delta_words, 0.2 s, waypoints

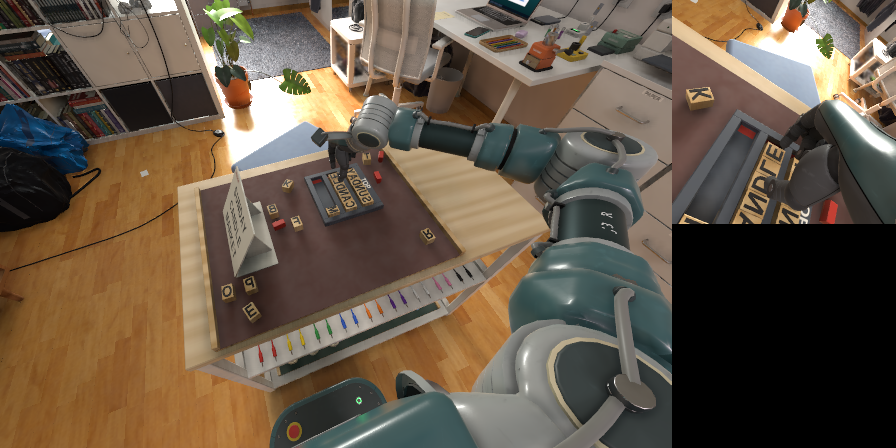R 2 476 514, -9 99 -4, -36 1 93, 23, tips 15 20 124, 15 73 125, 7 44 74, -10 40 66, -21 39 59. Base. Camera 551, 0 81 58, 100 0 0

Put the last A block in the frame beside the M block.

R right 3 away 23 cw 21 tipleft 1 close 1t500500500i500500500m500500500r500500500l500501499 B500500500
